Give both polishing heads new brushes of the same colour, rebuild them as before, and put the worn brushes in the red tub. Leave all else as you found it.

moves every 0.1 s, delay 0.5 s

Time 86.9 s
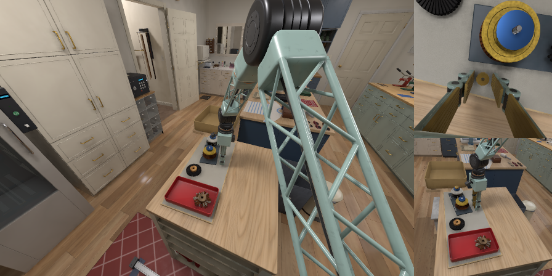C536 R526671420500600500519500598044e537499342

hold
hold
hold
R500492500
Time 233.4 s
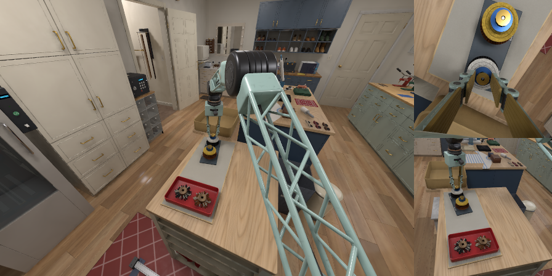C536 R511648467500600500400500502039e530522357

hold
hold
hold
R500500500500517500500
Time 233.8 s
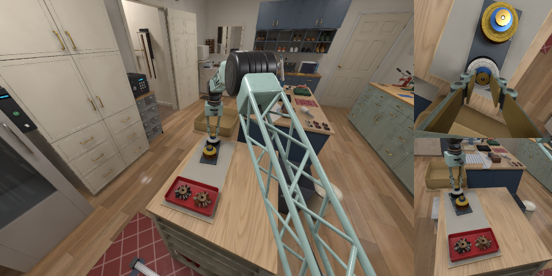C536 R511648467500600500400500502029e529522357

R500500500500534500500
R500500500500542500500
R500500500500542500500
R500500500500542500500
R500500500500542500500
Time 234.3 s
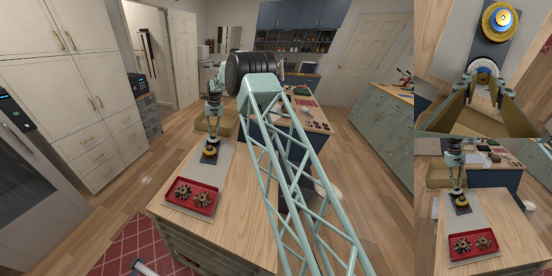C536 R511648467500600500401500511028e530522357

R500500500500541500500
R499500500500541500500
R499500500500542500500
R500500500500542500500
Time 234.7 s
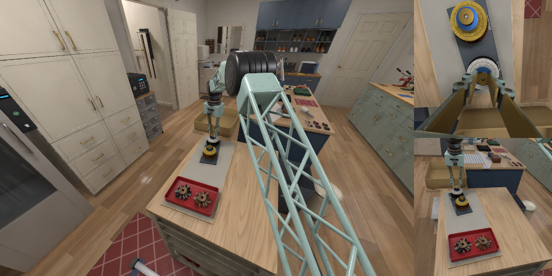C536 R511648467500600500426500568028e529522357

R500500500500542500500
R500500500500542500500
R499500500500542500500
R499500500500542501500
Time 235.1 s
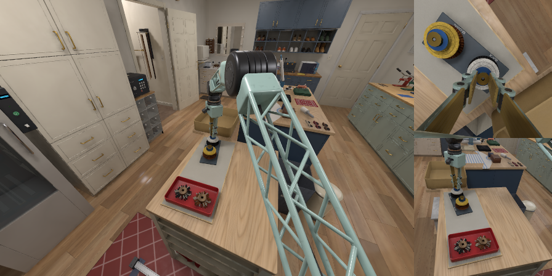C536 R511648467500600500479500598028e529523357

R499500500500542501500
R500500500500542500500
R500500501500541500500
R500500501500541500500
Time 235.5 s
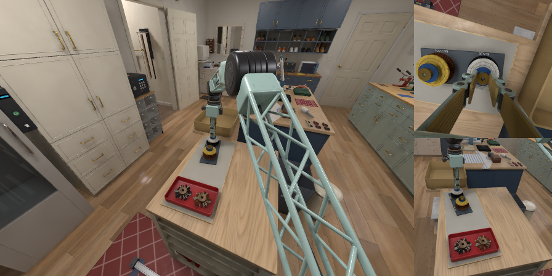C536 R511648466500600500541500591028e529523357

R500500501500542500500
R500500501500542500500
R500500501500542500500
R500500501501542500500
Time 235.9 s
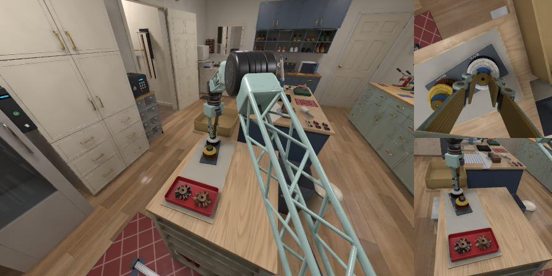C536 R511648466500600500582500557028e529522357

R500500501500542500500
R500500501500542500500
R500500501501541500500
R500500500501542500500
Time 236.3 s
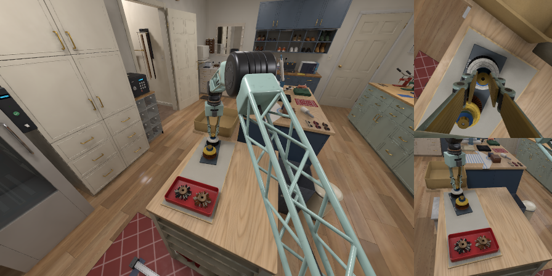C536 R511648466500600500600500490028e529523357

R500500500500542500500
R500500500500542500500
R500500500500541500500
R501500500500542500500
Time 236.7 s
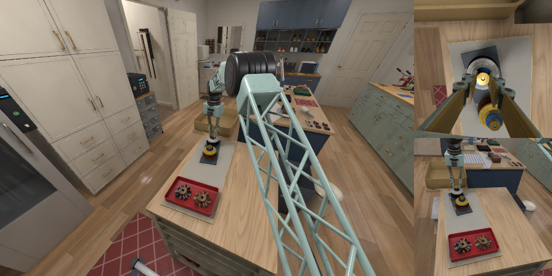C536 R511648466500600500580500440028e529523358

R501500500500542500500
R500500500500542500500
R500500500500542500500
R500500500500542500500
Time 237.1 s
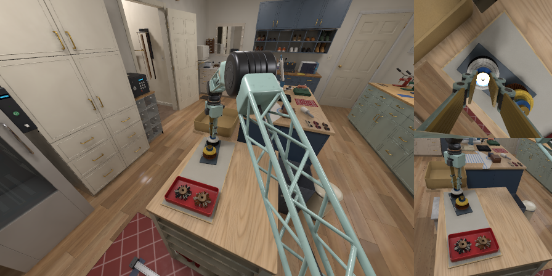C536 R511648467500600500530500405028e529523357

R500500500500542500500
R501500500500541500500
R500500500500541500500
R500500500500537500510
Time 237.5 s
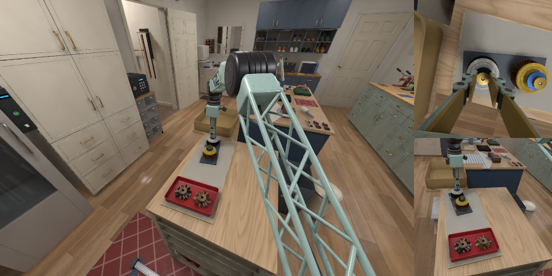C536 R511648467500600500469500405028e529523357

R500499500500522500500
hold
R500500500
hold
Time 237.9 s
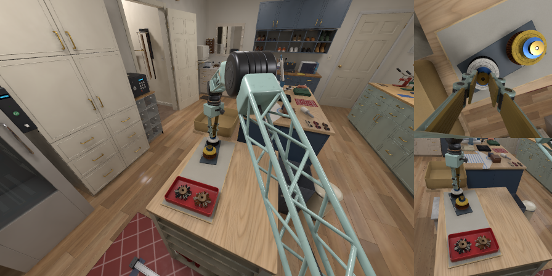C536 R511648467500600500419500441028e530523357

hold
hold
R500500500500482500500
R500500500500465500500
